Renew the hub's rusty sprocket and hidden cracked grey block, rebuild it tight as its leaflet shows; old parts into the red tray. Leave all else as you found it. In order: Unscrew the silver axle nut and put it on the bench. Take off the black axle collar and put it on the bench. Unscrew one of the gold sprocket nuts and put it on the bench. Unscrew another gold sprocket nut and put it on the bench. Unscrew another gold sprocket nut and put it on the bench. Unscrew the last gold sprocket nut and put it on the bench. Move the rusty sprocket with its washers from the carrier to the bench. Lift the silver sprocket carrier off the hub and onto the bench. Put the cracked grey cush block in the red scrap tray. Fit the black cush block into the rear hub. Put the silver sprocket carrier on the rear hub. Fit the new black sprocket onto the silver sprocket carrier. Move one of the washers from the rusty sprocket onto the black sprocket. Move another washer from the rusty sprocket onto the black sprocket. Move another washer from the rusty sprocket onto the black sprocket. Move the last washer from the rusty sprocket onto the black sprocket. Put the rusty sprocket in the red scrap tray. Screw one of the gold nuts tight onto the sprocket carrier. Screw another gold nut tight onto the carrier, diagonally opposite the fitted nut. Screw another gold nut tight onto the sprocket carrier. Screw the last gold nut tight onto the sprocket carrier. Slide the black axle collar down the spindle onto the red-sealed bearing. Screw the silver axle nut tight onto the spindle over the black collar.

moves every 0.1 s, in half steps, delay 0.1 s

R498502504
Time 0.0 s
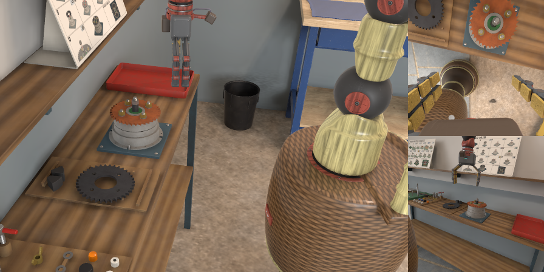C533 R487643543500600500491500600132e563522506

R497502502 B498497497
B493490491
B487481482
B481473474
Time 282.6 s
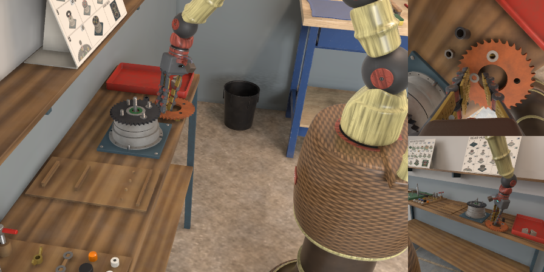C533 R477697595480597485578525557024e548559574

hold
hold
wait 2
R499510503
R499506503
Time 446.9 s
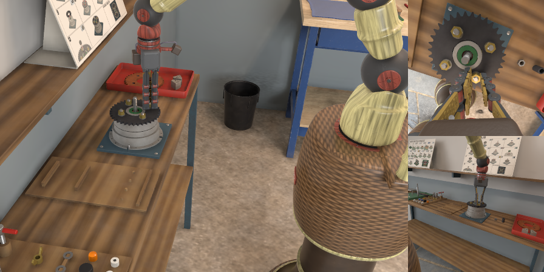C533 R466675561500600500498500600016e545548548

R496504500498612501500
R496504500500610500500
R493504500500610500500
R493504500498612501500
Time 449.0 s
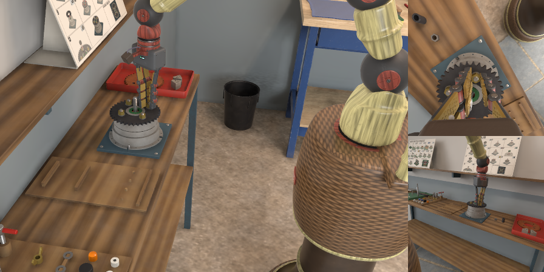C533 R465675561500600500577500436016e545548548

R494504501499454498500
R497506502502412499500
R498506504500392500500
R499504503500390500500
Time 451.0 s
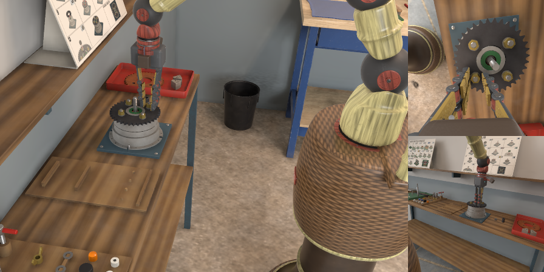C533 R465675561500600499400500503024e545549548

R495504503500436500500
R497504502500478500500
hold
R497504502500508500500
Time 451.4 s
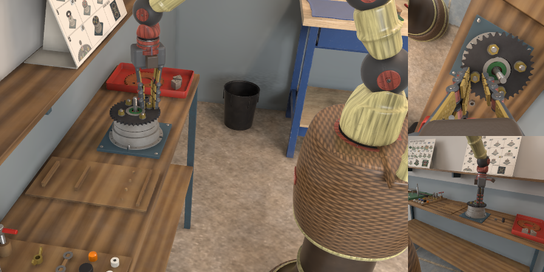C533 R465675561500600499406500465022e545548548

R497504502500548500500
R495504503500588500500
R495504503499608498500
R497504502499612498494
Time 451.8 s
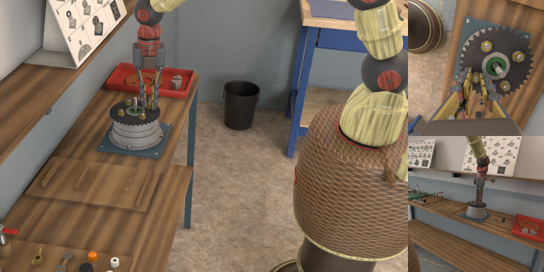C533 R465675562500600500400500508016e545549548

R497504502500610500500
R496504500500610500500
R496504500500612500500
R496504500500612500500
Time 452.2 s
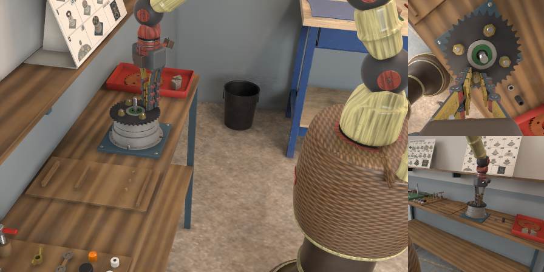C533 R465675561500600500440500580016e545548548

R496504500500610500500
R496504500500610500500
R496504500498612501500
R496504500498612501500
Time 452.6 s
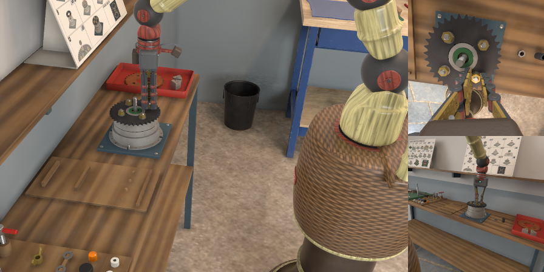C533 R466675561500600500519500598016e545548548

R494504501500612500500
R493504500499612498500
R493504500500610500500
R494504501500610500500
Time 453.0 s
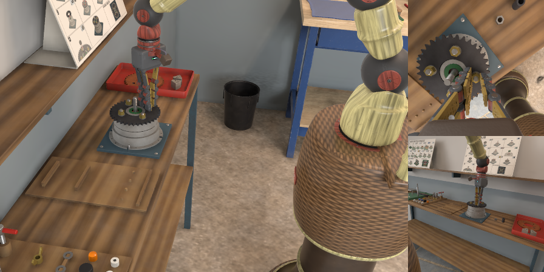C533 R465675561501600500590499543016e544549548

R494504501500612500500
R494504501498612501500
R494504501500612500500
R494504501500604500500
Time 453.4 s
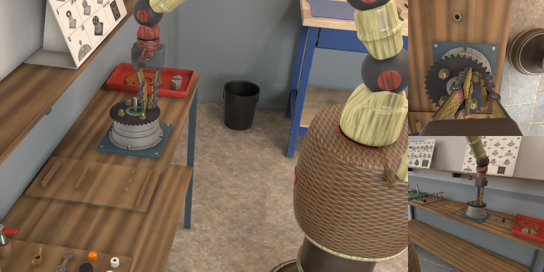C533 R465675561500600500596500471016e544549548

R494504501500564500500
hold
R494504501497504499500
hold
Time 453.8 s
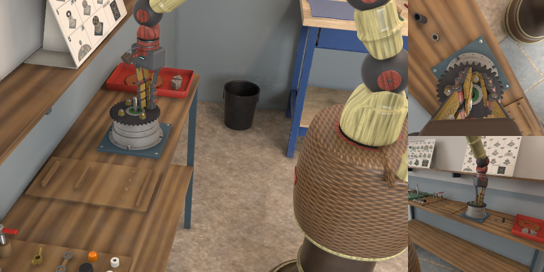C533 R465675561500600500577500437016e544549548

R494504501500500500500
hold
hold
R498504504
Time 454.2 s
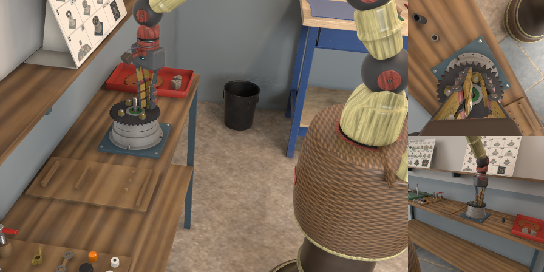C533 R465675561500600500577500436016e544549548

hold
R498504504500500500500
hold
R498504504500500500510
R497504502500500500508
R494504501499498498500
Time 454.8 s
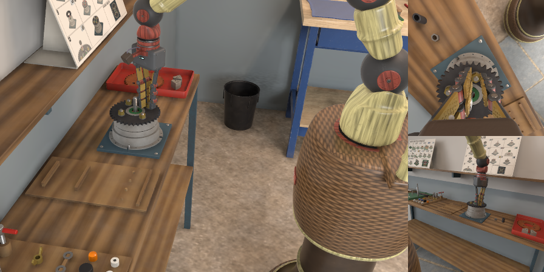C533 R465675561500600500577500436016e545548548

hold
R494504501500498500500
R497506502500464500500
R498504501500418500500
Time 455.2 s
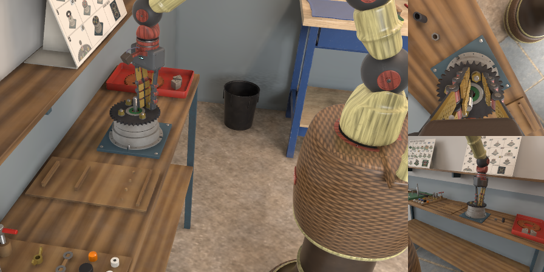C533 R465675561500600500584500445024e545549548

R498504501500394500500
R498504501500390500500
R498504504499390498500
R498504504499390498500
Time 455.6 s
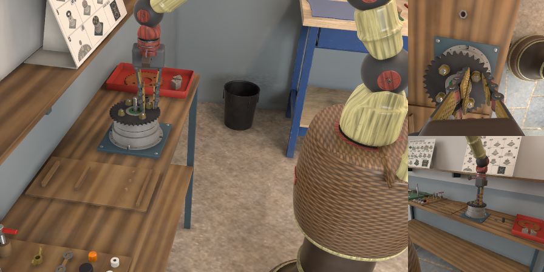C533 R465675561500600500597500523024e545548548

R498504504500390500500
R498504504500390500500
R498504504500390500500
R496504505500390500500
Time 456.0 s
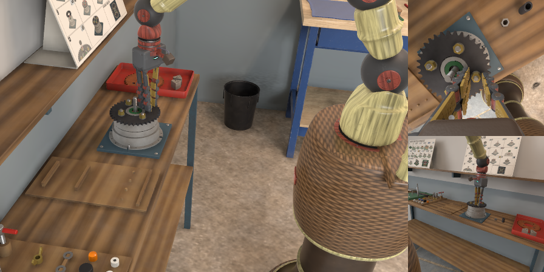C533 R466675561500600499548501588024e545548548

R496504505502390499500
R496504505502390499500
R498504504500390500500
R496504505500390500500
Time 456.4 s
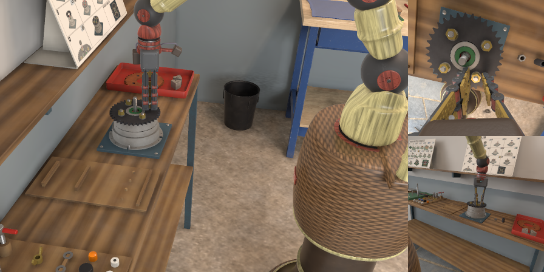C533 R466675561500600500468500595024e545548548

R495504503500390500500
R495504503500390500500
R495504503500390500500
R495502503502390499500
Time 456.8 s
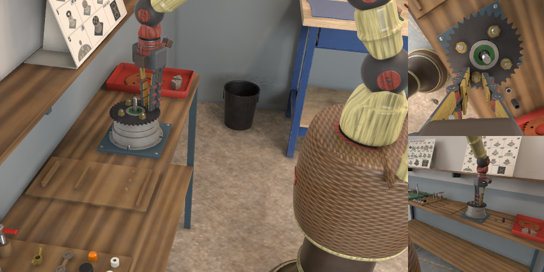C533 R465675562499600499408500540024e545548549

R495502503502390499500
R494504501499392498484
R495504503499426498500
R495504503500470500500
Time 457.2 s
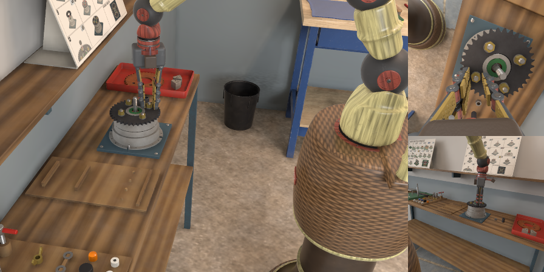C533 R465675562500600499405500469024e545549549

hold
R498504501500504500500
R497504502499540498500
R497504502499582498500
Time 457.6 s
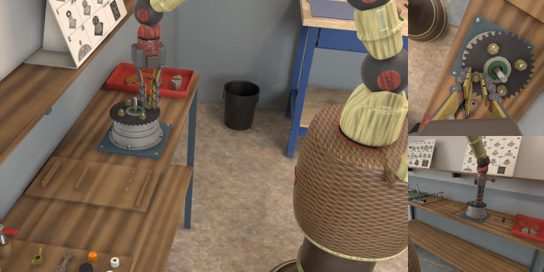C533 R465675562500600499401500487017e545549549

R497504502500606500500
R498504501500610500500
R498504501500610500500
R498504501499608498500
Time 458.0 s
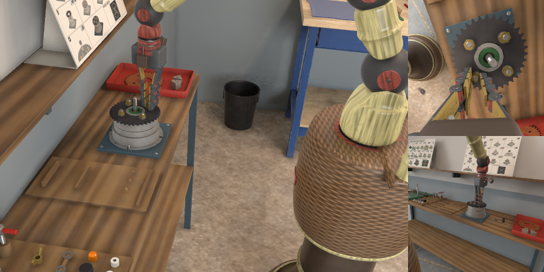C533 R466675562500600500417500555016e545548548

R497504502499574498500
R497504502500530500500
hold
hold
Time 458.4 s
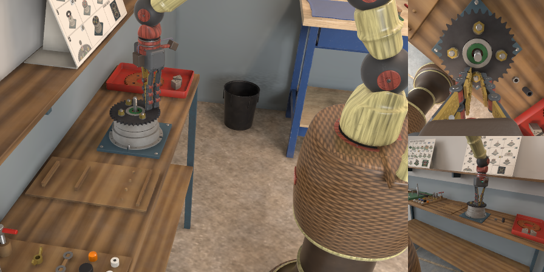C533 R466675562500600500440500580016e545548548

R497504502499522498500
R497504502499542498500
R497504502500550500500
R497504502500552500500
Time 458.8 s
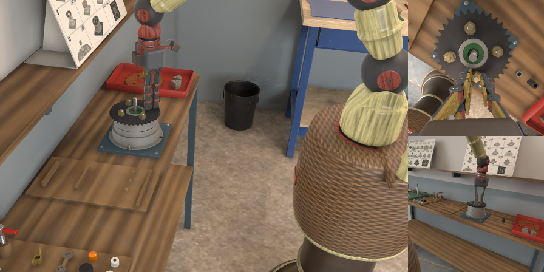C533 R466675561500600500462500592016e545548548

R497504502500552500500
R497504502500550500500
R497504502500550500500
R497504502500550500500
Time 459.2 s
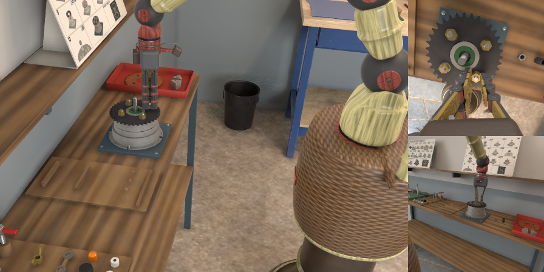C533 R466675561500600500499500600016e545548548

R497504502500552500500
R497504502500552500500
R497504502499552498500
R497504502499548498500
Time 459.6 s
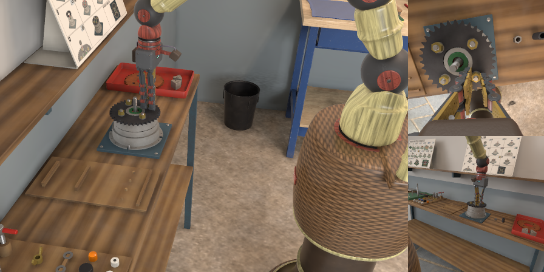C533 R466675561500600500541500591016e545548548

R499502505500480500500
hold
hold
hold
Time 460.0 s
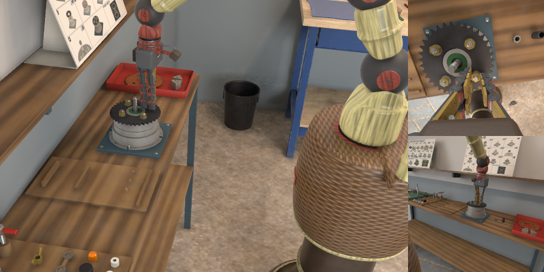C533 R466675562500600500530500596016e546548548

hold
R499502498499514498500
R498500497499528498500
R496500498501522497500
hold
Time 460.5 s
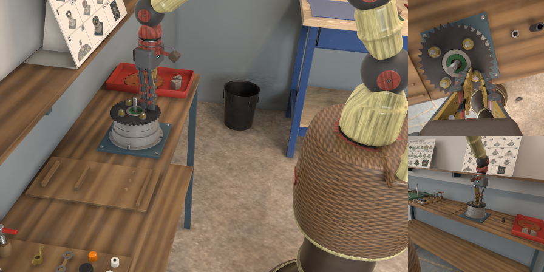C533 R466675561500600500542500591016e545548548

hold
R497500502498518501500
R497500502500532500500
R497500502500524500500
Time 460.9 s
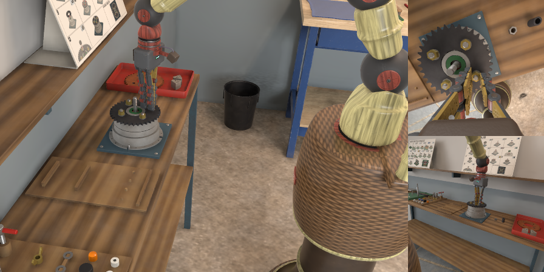C533 R466675561501600500553500585016e545548548

hold
hold
R497500502499504498510
hold
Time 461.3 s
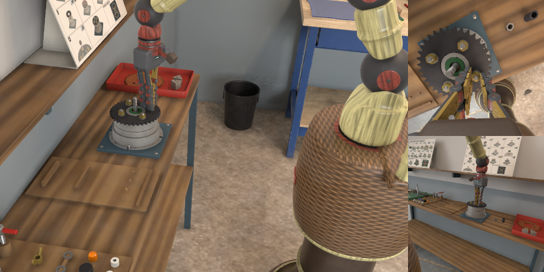C533 R466675561501600500554500584016e545548548

hold
hold
R497504502
hold
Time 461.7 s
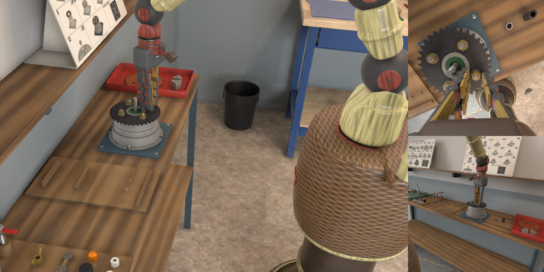C533 R466674561501600500555500583026e545548548

R495506503500500500500
hold
hold
hold
